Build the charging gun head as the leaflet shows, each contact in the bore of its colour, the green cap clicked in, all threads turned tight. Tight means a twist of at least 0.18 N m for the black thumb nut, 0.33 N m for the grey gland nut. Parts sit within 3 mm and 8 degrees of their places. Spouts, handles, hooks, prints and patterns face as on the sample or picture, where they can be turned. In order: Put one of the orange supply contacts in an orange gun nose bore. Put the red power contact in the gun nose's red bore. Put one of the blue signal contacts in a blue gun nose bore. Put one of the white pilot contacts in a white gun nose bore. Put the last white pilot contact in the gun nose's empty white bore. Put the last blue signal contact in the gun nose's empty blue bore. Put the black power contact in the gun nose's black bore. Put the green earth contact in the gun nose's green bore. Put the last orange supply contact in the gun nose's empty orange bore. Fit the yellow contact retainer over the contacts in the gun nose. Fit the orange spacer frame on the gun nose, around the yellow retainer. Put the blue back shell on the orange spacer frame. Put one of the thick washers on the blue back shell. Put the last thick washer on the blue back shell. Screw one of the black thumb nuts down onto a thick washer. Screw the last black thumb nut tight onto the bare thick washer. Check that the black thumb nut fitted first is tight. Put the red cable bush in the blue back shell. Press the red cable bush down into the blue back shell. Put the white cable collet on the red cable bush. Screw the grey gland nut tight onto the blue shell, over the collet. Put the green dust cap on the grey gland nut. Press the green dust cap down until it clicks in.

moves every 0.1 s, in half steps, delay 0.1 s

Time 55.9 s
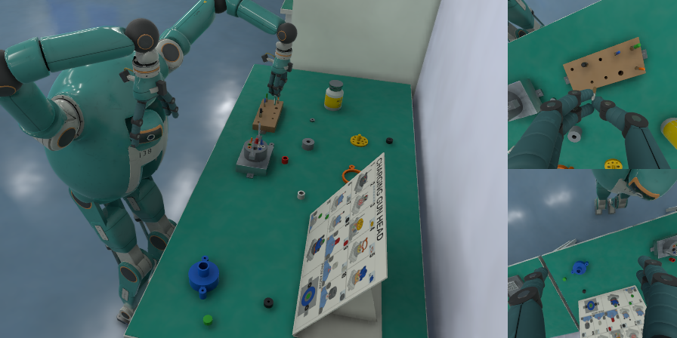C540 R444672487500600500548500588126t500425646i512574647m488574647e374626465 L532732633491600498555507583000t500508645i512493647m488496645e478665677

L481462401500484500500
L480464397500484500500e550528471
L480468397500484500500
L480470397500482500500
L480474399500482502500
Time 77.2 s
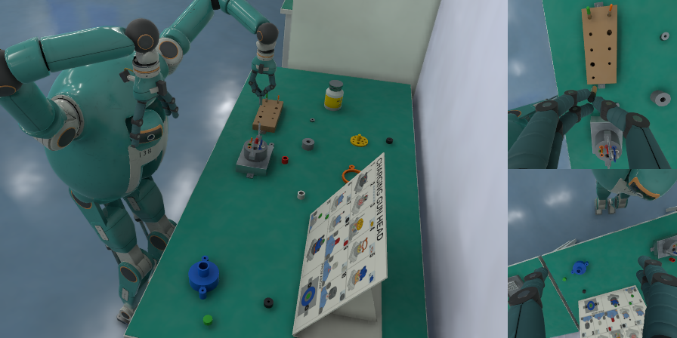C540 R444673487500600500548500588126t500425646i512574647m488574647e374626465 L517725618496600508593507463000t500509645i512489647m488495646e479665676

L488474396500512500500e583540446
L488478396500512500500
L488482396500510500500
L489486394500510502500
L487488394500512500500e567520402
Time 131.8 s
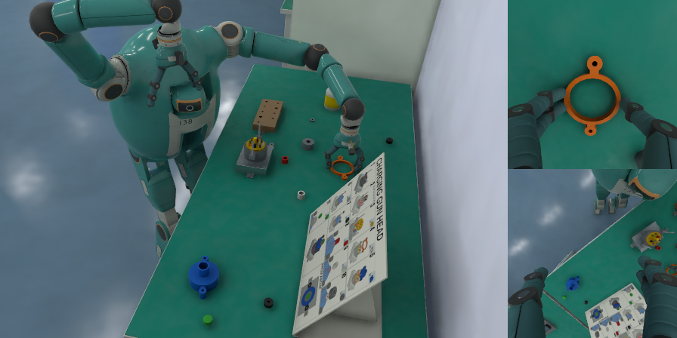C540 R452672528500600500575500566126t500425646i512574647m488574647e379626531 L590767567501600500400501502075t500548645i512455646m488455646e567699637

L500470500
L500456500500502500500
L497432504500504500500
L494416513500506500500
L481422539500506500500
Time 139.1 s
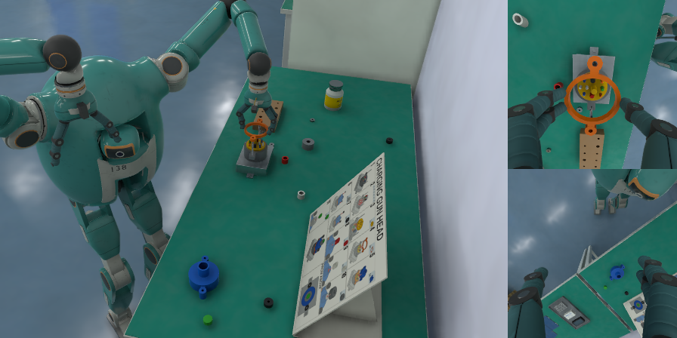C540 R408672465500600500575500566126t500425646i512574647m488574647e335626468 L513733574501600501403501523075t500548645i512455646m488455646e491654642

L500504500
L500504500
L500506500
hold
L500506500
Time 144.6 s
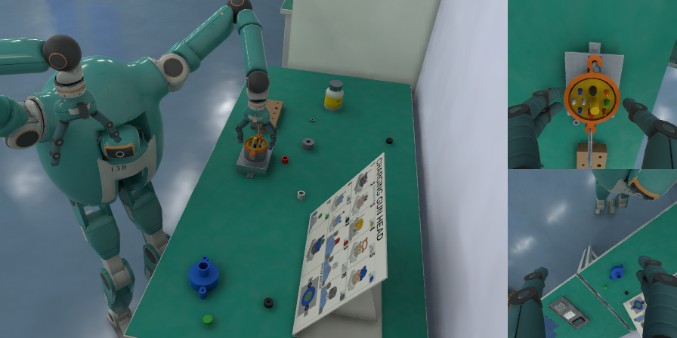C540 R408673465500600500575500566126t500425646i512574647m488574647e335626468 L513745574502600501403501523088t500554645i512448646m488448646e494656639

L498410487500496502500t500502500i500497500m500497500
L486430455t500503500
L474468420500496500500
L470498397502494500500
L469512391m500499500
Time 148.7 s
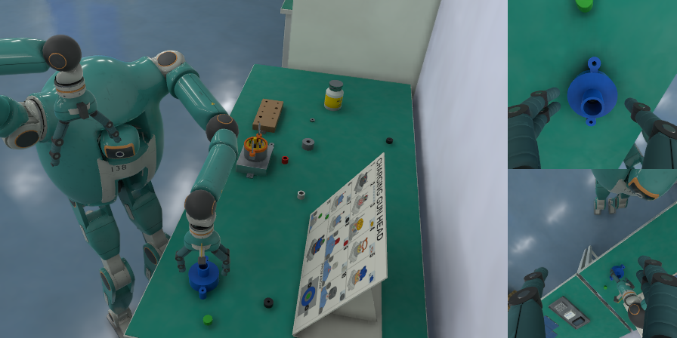C540 R408672465500600500575500566126t500425646i512574647m488574647e335626468 L476759445500600500400500499094t500556646i512445646m488445646e485699519

L500520500
L500520500
L500518500
L500516500
L500510500
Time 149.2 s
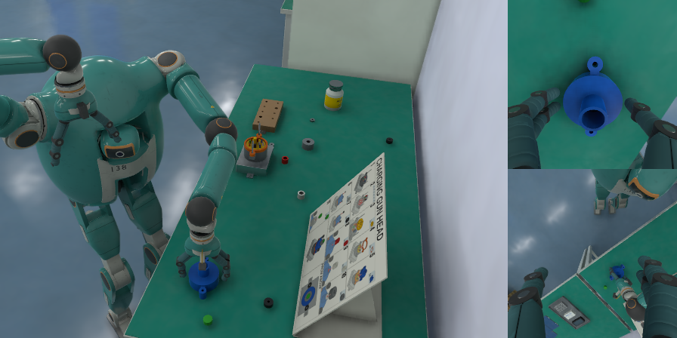C540 R408672465500600500575500566126t500425646i512574647m488574647e335626468 L476764445500600500400500499094t500556646i512445646m488445646e485702519

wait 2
Lt500495500i500505500m500505500
Lt500494500i500506500
Lt500495500m500505500
Li500506500m500505500
Lt500499500i500506500m500505500
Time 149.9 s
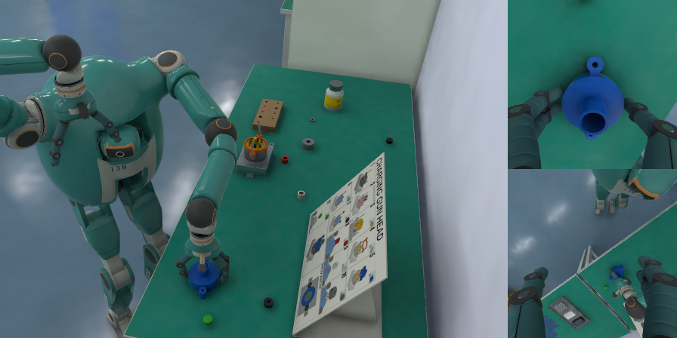C540 R408672465500600500575500566126t500425646i512574647m488574647e335626468 L476765445500600500400500499084t500551645i512450646m488449646e485702519

Lt500498500i500506500m500505500
Lt500497500i500506500m500505500
Lt500496500i500505500m500505500
Lt500501500i500500501m500505500
Lt500499500i500501500m500501500
Lt500492500i500505500m500504500
Lt500485500i500511499m500509500
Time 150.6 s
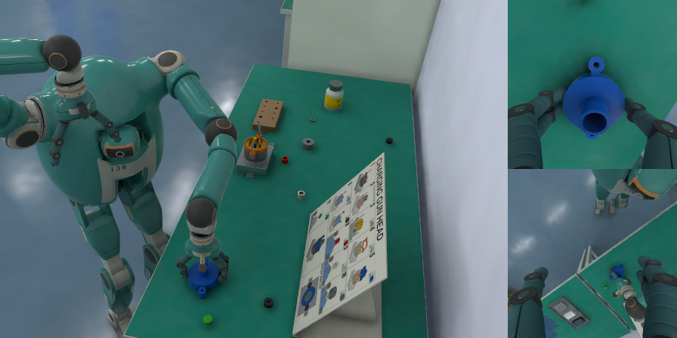C540 R408672465500600500575500566126t500425646i512574647m488574647e335626468 L476764445500600500400500499076t500550645i512456647m488456646e485702519

Lt500481499i500513499m500512499
Lt500483499
Lt500482499i500515499m500514499
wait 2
L500482500e504484499
L500462500
L502430502
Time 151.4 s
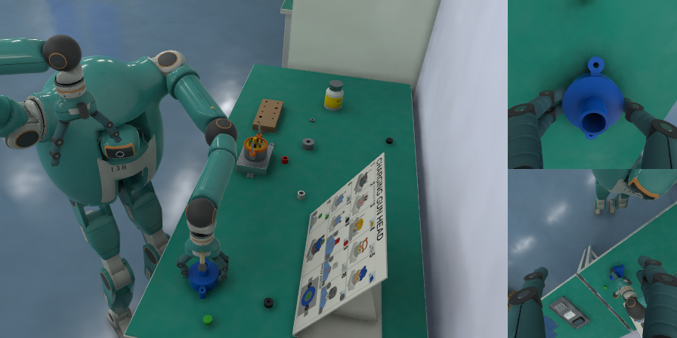C540 R408672465500600500575500566126t500425646i512574647m488574647e335626468 L476760445500600500400500499074t500548646i512457647m488456647e485699519

L502412513500504500500
L512414543500506500500
L522438577502506500500
L531458599502504502500e585486579
L532468605502504502500e582488586
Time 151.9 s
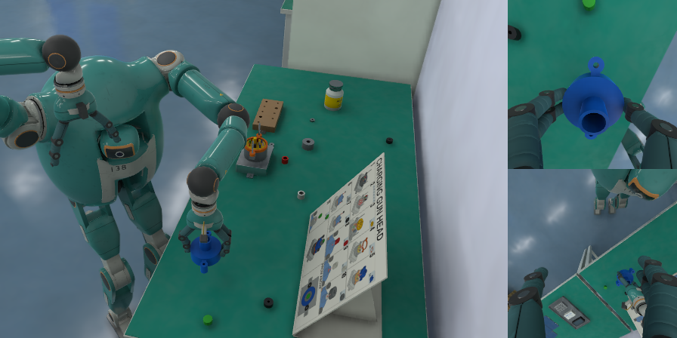C540 R408673465500600500575500566126t500425646i512574647m488574647e335626468 L479743457501600500400501503074t500548646i512457647m488457647e501692531

L531474609502506500500e573492591
L529478609502506500500e563496591
L531476609502506500500e554492595
L530478611502506502500e547490598
L531480609502506502500
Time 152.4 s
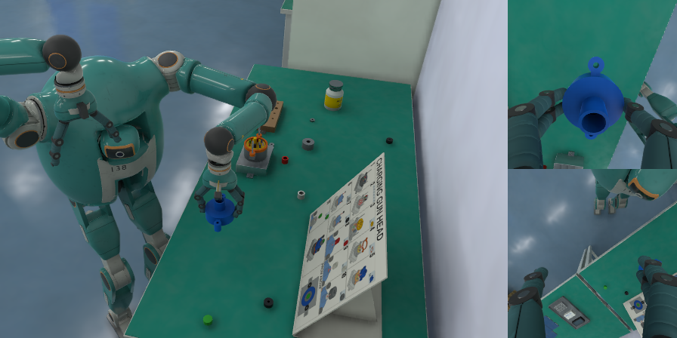C540 R408672465500600500575500566126t500425646i512574647m488574647e335626468 L488736486501600500400501508074t500548646i512457647m488457647e517689556

L531482609
L531482609504504501500
L531484609504506501500
L531486609502506500500
L533486610502506500500
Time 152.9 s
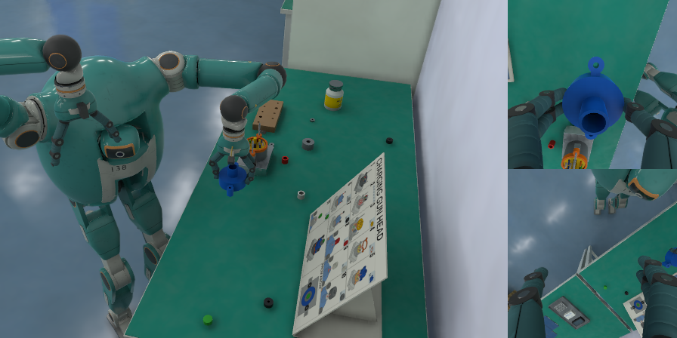C540 R408672465500600500575500566126t500425646i512574647m488574647e335626468 L496731515500600501401500513074t500548646i512457647m488457647e523685586

L531486609502506500500
L531488609502506500500
L531490607
L531490609500504502500
L531490609500506502500
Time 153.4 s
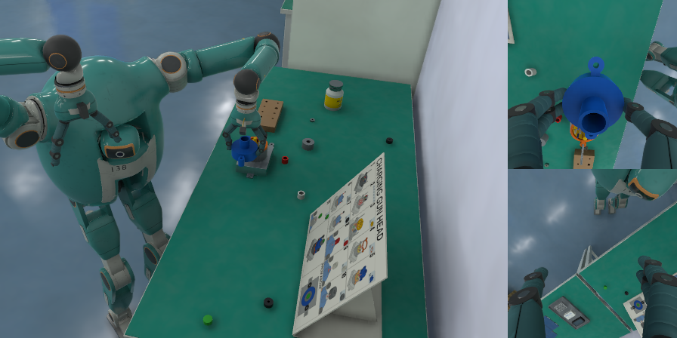C540 R408673465500600500575500566126t500425646i512574647m488574647e335626468 L505727548500600501402500518074t500548646i512457647m488457647e514672621

L531492607502506500500
L529496599502506498500e404424578
L525498586e414440558
L518508558500502500500
L510516532
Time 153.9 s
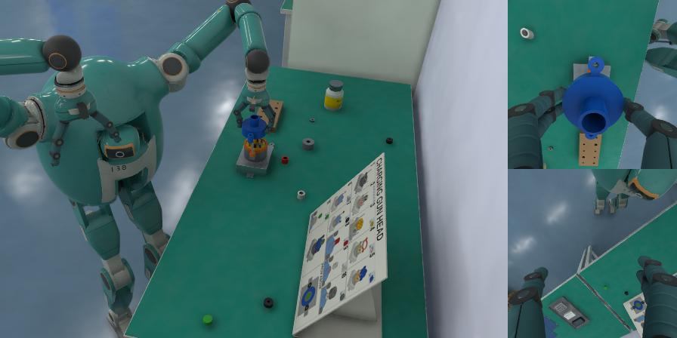C540 R408672465500600500575500566126t500425646i512574647m488574647e335626468 L512726571500600502403500522074t500548646i512457647m488457647e491654641

L506514513
hold
hold
L498500500
hold
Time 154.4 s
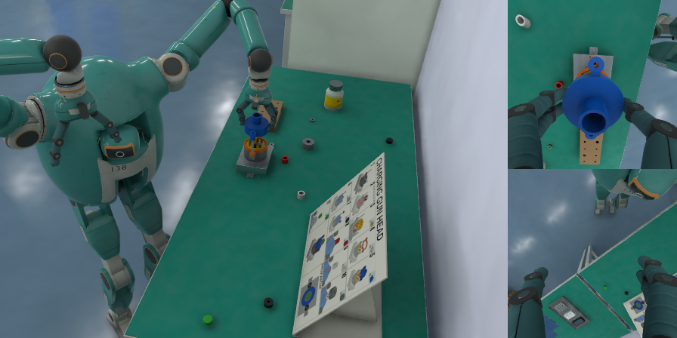C540 R408673465500600500575500566126t500425646i512574647m488574647e335626468 L513729574500600502403500523074t500548646i512457647m488457647e490653641

hold
hold
hold
L500502498
L500504498
L502506498
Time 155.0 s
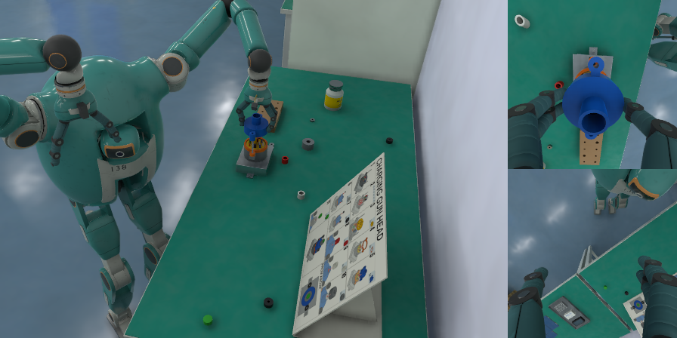C540 R408672465500600500575500566126t500425646i512574647m488574647e335626468 L513729573500600502403500523074t500548646i512457647m488457647e491653641

L500506500
L500504500
L500504500
L500504500
L500504500
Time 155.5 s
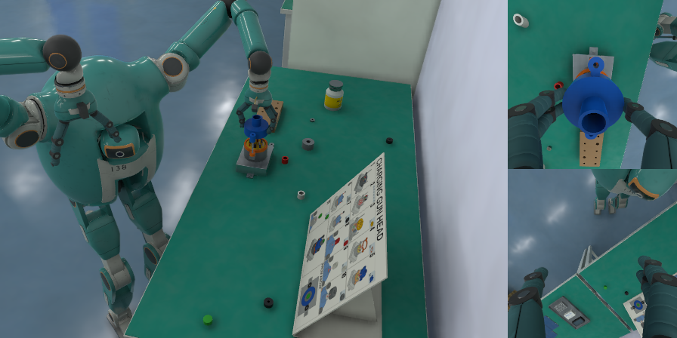C540 R408672465500600500575500566126t500425646i512574647m488574647e335626468 L513731573500600502403500523074t500548646i512457647m488457647e491653641

L500504500
L500506500
L498510498
L498512498
L500510500
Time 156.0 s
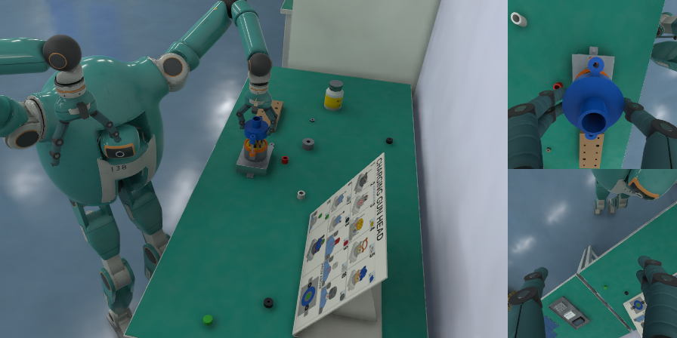C540 R408673465500600500575500566126t500425646i512574647m488574647e335626468 L513733573500600502403500523074t500548646i512457647m488456647e491654641

L500510500
L500512500
L500512500
L500510500
L500510500
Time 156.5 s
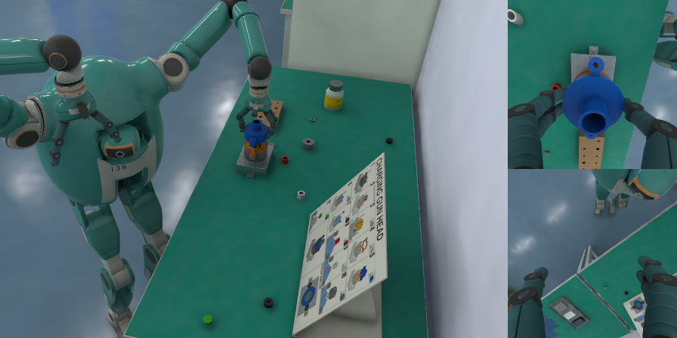C540 R408672465500600500575500566126t500425646i512574647m488574647e335626468 L513736574500600502403500523074t500548646i512457647m488457647e492654640

L500510500
L500512500
L500512500
L500510500
L500510500
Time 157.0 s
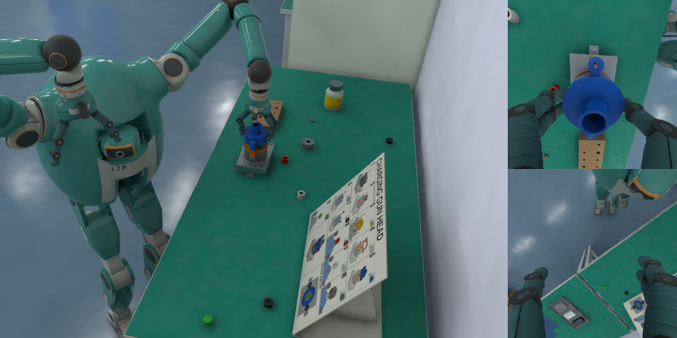C540 R408672465500600500575500566126t500425646i512574647m488574647e335626468 L513739574500600502403500523074t500548646i512457647m488457647e493655640

L500510500
L500512500
L500512500
L500510500
L500508500
